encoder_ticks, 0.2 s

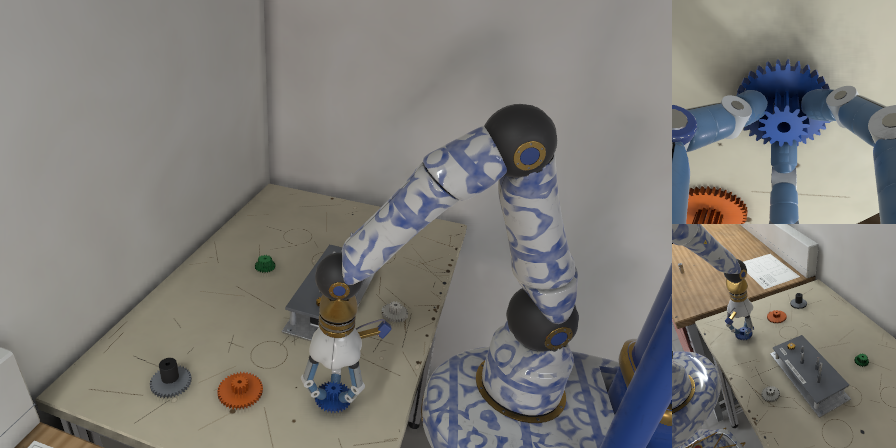R joints -22 14 -9 128 3 38 -82, 393 83 40, 0 0 -100, -4 100 0, 27, tips 0 -21 146, 19 11 146, -19 11 146. Torso joints 504. Base. Camera 293 730 785, 14 -84 -52, -98 -19 4
1796,2206,1946,3506,2085,2483,1120,27,0,-21,146,19,11,146,-19,11,146,504,0,0,2048

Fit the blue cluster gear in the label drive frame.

1825,2166,1934,3481,2075,2550,1081,12,0,-14,143,12,7,143,-11,6,142,504,0,0,2048
